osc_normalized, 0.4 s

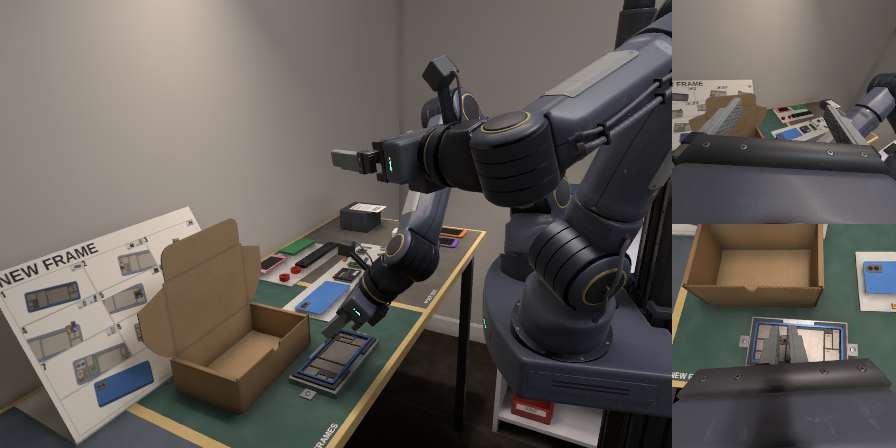R 461 205 91, 67 -7 -74, -10 -99 1, 11. L 349 315 448, 69 -72 -7, -71 -70 10, 110. Camera 243 918 549, 26 -91 -32, -97 -26 -4

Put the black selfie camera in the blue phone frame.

[-0.036, 0.281, -0.145, 0.003, -0.004, -0.206, 0.84, -0.001, -0.002, 0.001, 0.000, 0.000, 0.000, -1.00]
